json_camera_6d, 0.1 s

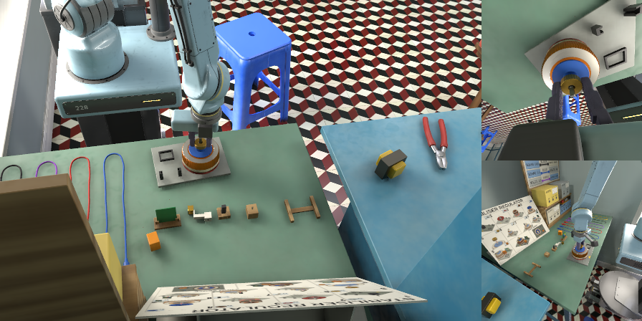R -83 -46 1054, -6 63 78, -100 -4 -4, 28. Base. Camera 875, 5 -63 -78
{"arm": {"position": [-0.083, -0.046, 1.054], "rotation": [-0.002, 0.778, -0.628, -0.998, -0.036, -0.042], "gripper": 0.028}, "base": [0.000, 0.000, 0.000]}

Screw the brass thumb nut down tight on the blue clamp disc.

{"arm": {"position": [-0.084, -0.039, 1.048], "rotation": [-0.478, 0.668, -0.571, -0.877, -0.398, 0.268], "gripper": 0.001}, "base": [0.000, 0.000, 0.000]}
